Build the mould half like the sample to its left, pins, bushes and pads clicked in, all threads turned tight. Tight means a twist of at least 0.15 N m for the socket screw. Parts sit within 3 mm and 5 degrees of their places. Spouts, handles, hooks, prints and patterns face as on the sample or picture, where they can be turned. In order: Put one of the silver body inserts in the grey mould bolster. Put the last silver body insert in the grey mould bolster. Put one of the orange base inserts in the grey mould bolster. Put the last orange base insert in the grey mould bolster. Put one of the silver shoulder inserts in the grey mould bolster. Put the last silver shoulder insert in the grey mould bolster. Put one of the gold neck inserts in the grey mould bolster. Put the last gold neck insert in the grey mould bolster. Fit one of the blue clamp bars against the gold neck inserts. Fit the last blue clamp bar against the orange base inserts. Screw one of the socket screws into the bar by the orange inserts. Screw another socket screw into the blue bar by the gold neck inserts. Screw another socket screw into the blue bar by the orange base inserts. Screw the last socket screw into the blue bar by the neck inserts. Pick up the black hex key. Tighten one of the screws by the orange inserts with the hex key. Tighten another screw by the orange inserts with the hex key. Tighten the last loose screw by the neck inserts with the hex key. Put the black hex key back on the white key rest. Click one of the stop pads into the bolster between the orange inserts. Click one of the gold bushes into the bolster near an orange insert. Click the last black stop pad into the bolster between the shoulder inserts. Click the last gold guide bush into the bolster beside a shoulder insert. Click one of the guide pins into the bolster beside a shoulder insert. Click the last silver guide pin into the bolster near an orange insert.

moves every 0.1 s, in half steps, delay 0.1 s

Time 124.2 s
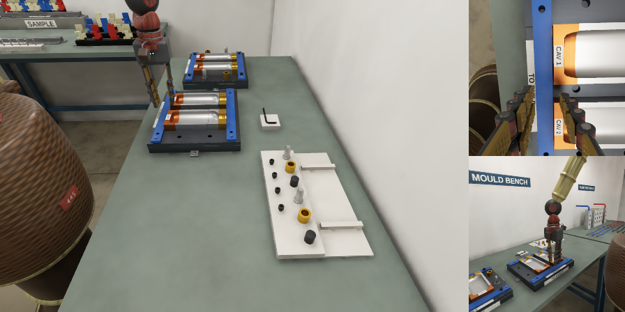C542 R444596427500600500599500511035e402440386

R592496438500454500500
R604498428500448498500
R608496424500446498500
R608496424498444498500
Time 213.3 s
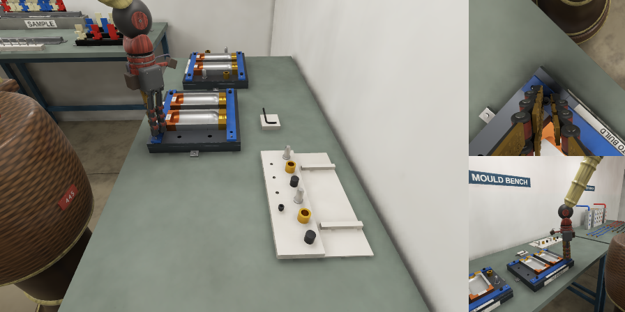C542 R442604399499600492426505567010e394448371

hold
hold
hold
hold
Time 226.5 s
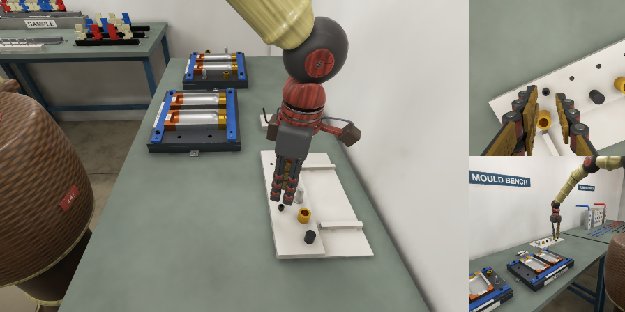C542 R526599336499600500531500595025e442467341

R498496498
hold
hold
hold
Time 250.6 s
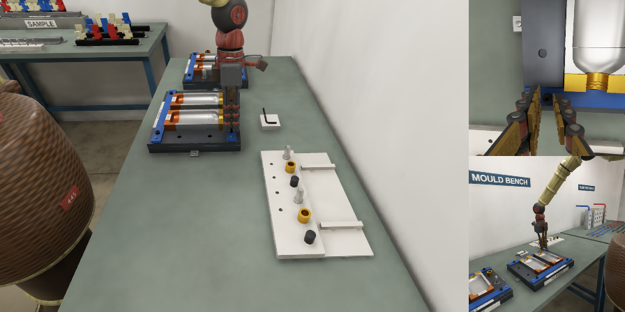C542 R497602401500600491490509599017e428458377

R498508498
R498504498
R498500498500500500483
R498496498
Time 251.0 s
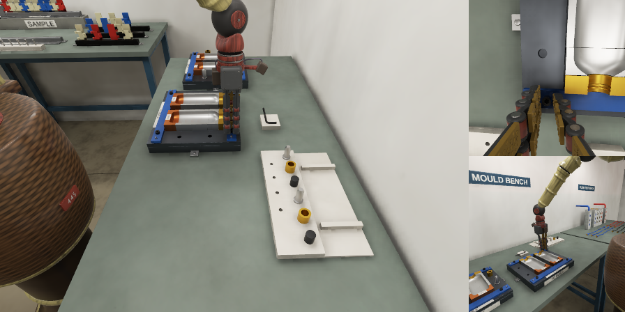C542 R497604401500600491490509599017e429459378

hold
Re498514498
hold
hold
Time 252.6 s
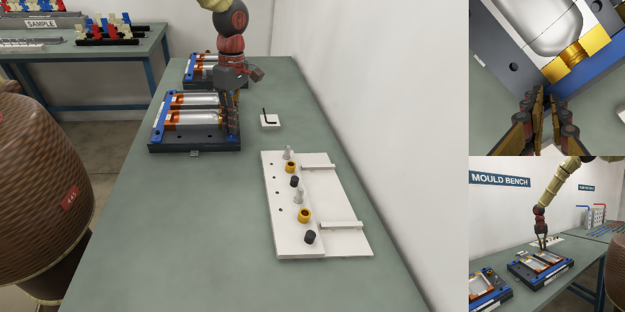C542 R497604401500600491573506568009e429460377

R498498496500620488500
R498498498500620488500
R498498498500622490500
R498498498498622490500
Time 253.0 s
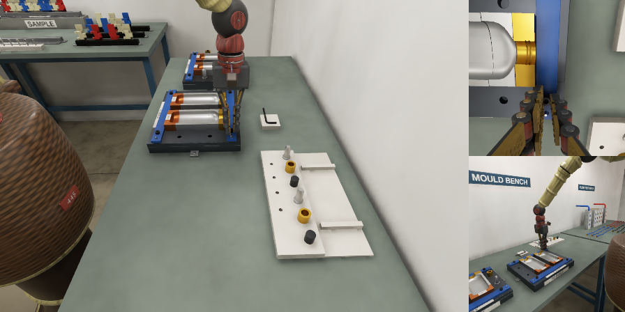C542 R497604401501600492599498489009e428460377

R498498498498622490500
R498498498498620488500
R498498498500622488500
R498498498500622488500
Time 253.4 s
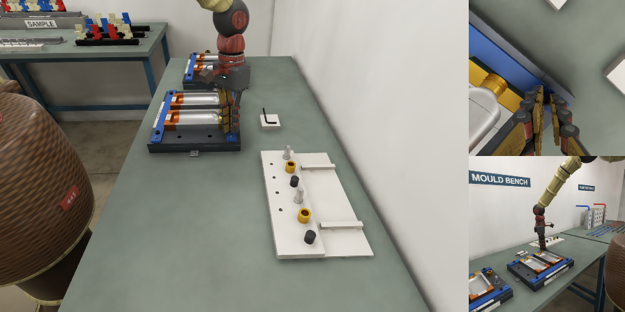C542 R497604401500600491557493418009e428460377

R498500498500622488500
R498500498498620488500
R498500498498620488500
R498500498500622488500
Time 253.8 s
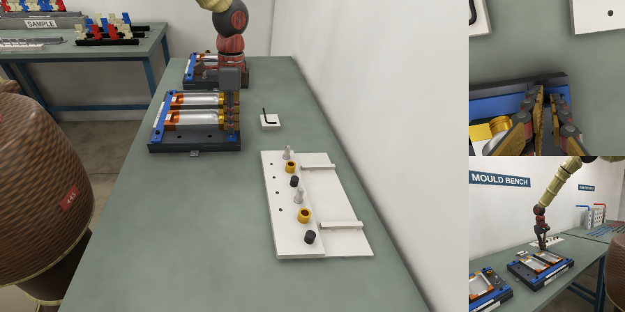C542 R497604401500600491475492404009e428461377

R498500498500622488500
R498500498500622488500
R498500498498620488500
R498500498498620488500
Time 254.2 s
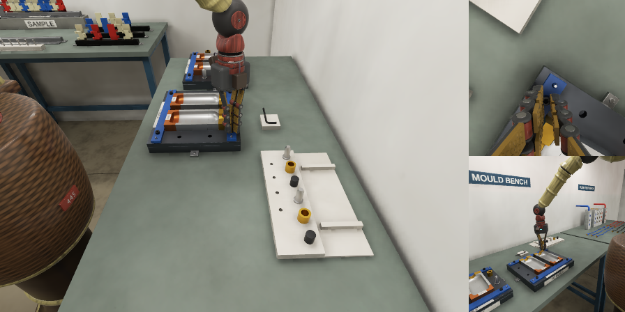C542 R496604401500600492410496457009e428461377

R498500498498622488500
R498500498500620488500
R498500498500614488500
R498500498498604488500
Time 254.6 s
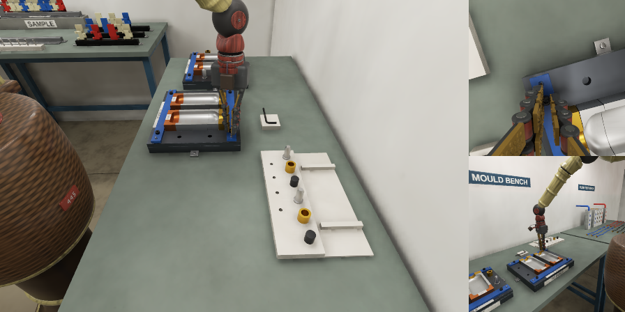C542 R496604401500600492408503539009e427461377

R498500498498580492500
R498500498498552494500
R498500496500524496500
R498500496500508498500
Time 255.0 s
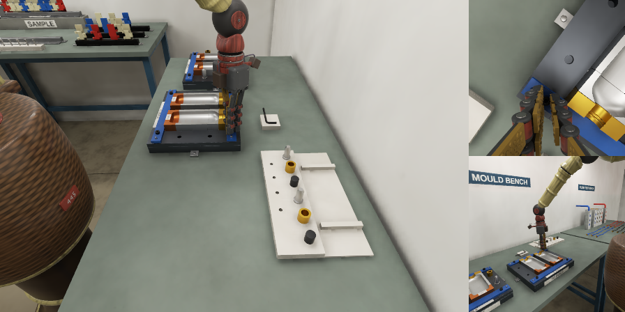C542 R497604401500600492436506577009e427461377

hold
hold
R498500496498498500510
R498500498498498500508
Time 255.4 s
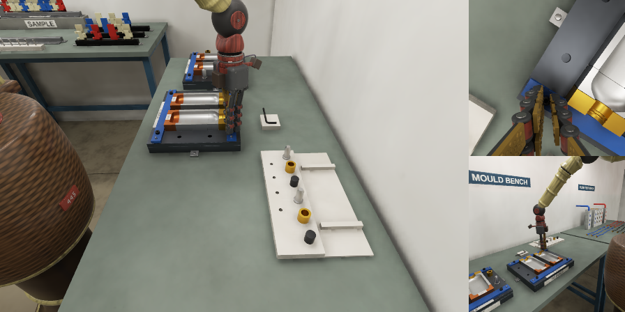C542 R497604401500600492440507579009e427461377

Re492522498
Re492522498
hold
hold
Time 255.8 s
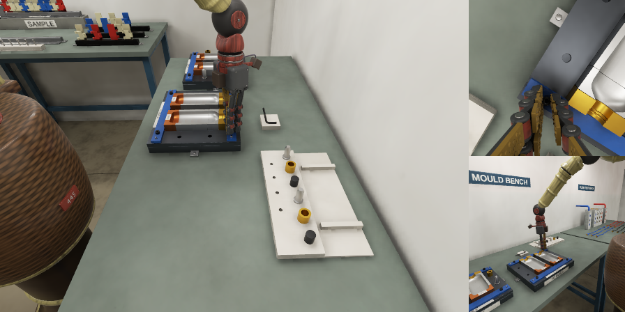C542 R497604401500600491440507579017e426463376

hold
R498496498
R498490498
R496484498
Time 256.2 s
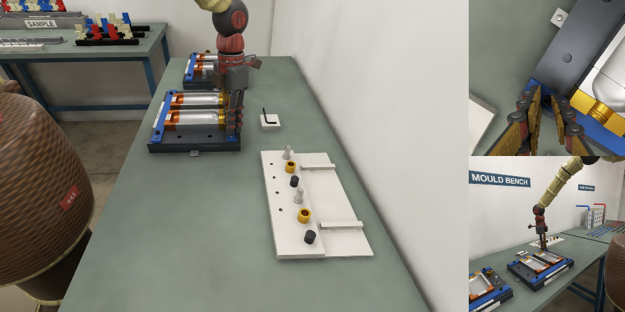C542 R497604401500600491439507579017e426463376

R496482498502496498500
R496484498502482500500
R498486498502462504500
R500492498502428506500
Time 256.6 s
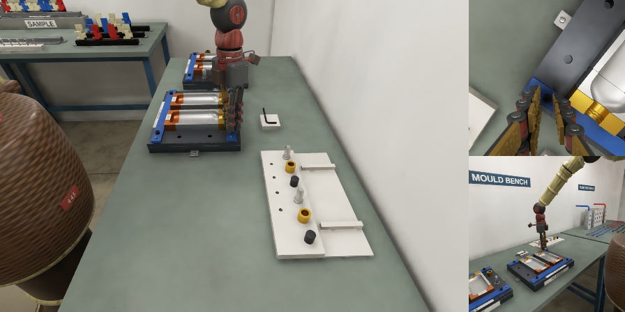C542 R496601401500600492430506571017e425461376

R500496498502400508500
R496498496502386508500
R496496496502380508500
R498496496502378508500
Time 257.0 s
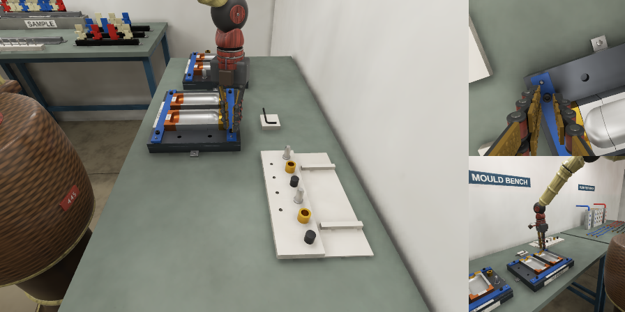C542 R497601401501600493401502514017e425460375

R500494498502378508500
R500496498502380508500
R498496498502378508500
R498498496502378506500
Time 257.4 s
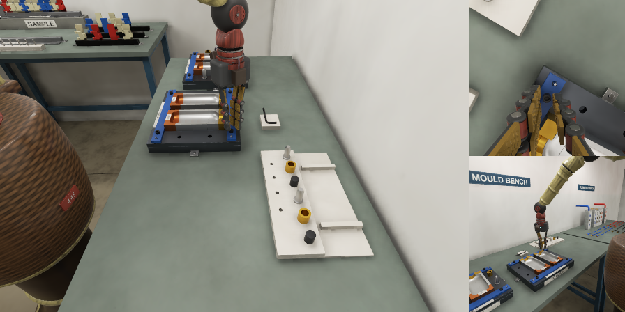C542 R497601401501600495425497434017e426459375

R498496498504378506500
R498494498504378506500
R498494498502378504500
R498496498502378504500
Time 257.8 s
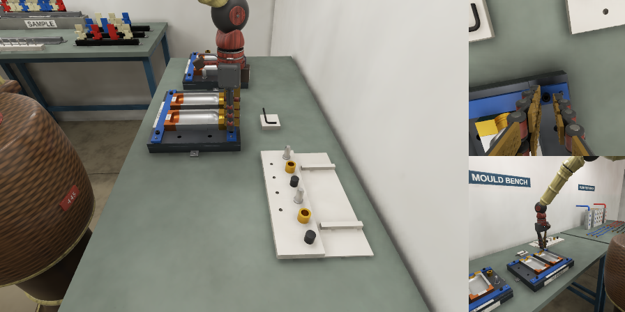C542 R497601401500600497512497401017e426458374

R498498498502378504500
R498498498504378504500
R498498498504380502500
R498496498504380502500
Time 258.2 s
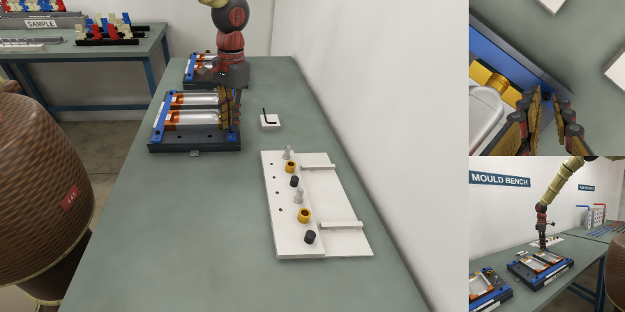C542 R497601401500600499583499444017e426458374

R498498498502386500500
R498498498502410500500
R498500498502440500500
R498504498502470500500
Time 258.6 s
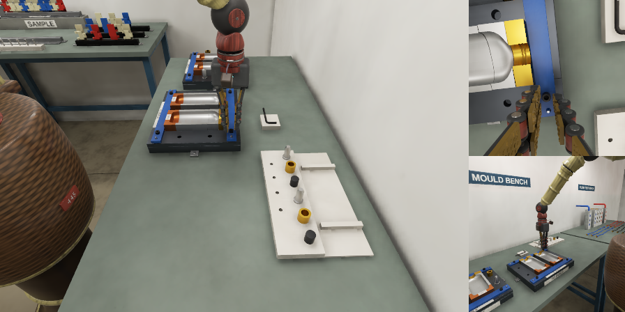C542 R497601401500600500600500505017e427458373

R498510498500490500500
R498512498
R498512500500500500483
hold
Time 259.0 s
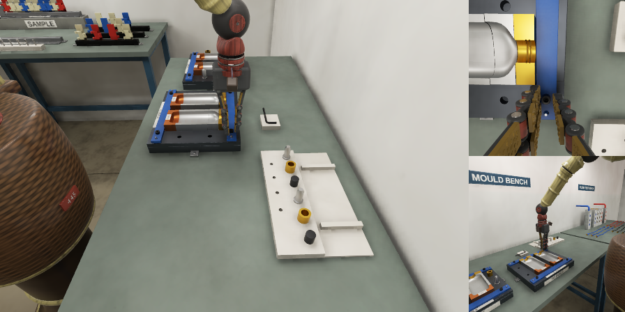C542 R497604401500600500600500510017e428460374

R498500498
hold
hold
Re494516498
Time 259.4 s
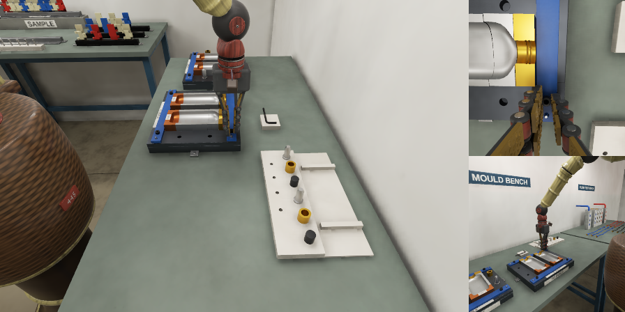C542 R497604401500600500600500510011e428460374

hold
hold
hold
hold
R498498498500516500500
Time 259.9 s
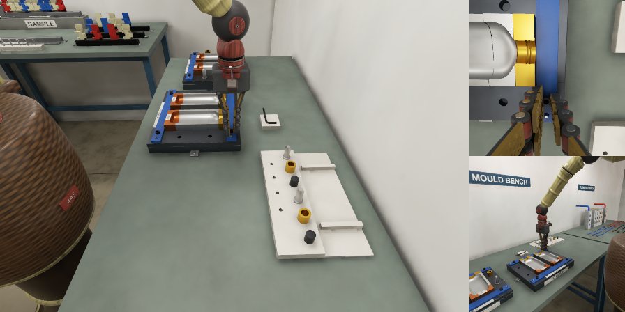C542 R497604401500600500600500510010e428461373

R498498498500538498500
R498496498500568498500
R498496498500594500500
R498496498500612500500
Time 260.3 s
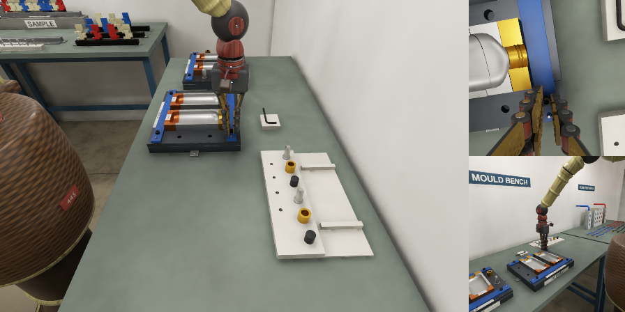C542 R497604401500600500597500476010e428460373

R498496498500620500500
R498496498500622500500
R498496498500622500500
R498496498500624500500
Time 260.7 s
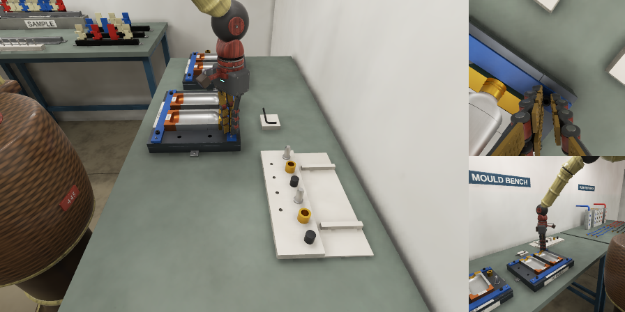C542 R497605401500600500548500412010e428460373

R498496498500624500500
R500496498498624500500
R500496498498624500500
R498496498500624500500
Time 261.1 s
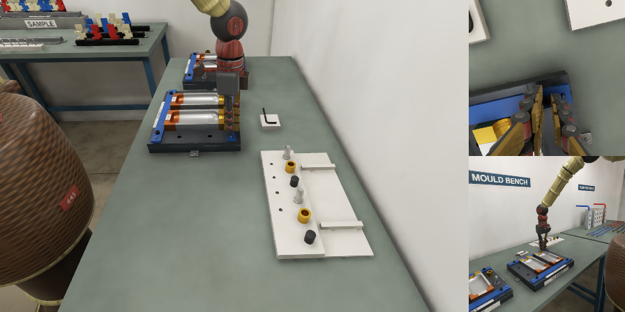C542 R497604401501600500475500403011e428460374

R498496498500624500500
R498498498498620500500
R498498498500612500500
R498498498500586500500
